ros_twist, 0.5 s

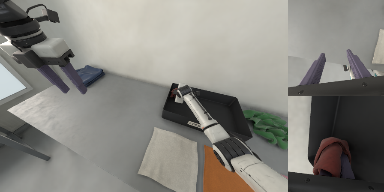R 753 -201 51, 72 -11 -68, -67 15 -73, 12. L 399 290 343, 15 -1 -99, 1 -100 1, 60. Base. Head 6 43. Camera 153 8 565, 73 7 -68, 10 -100 0

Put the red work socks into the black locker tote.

right_twist: {linear: {x: 0.028, y: -0.005, z: -0.013}, angular: {x: 0.05, y: 0.29, z: 0.00}}
right_gripper: {position: 0.012}
left_twist: {linear: {x: 0.000, y: 0.000, z: 0.000}, angular: {x: 0.00, y: 0.00, z: 0.00}}
left_gripper: {position: 0.060}
cmd_vel: {linear: {x: 0.000, y: 0.000}, angular: {z: 0.000}}
head: {pan: 0.00, tilt: 0.00}
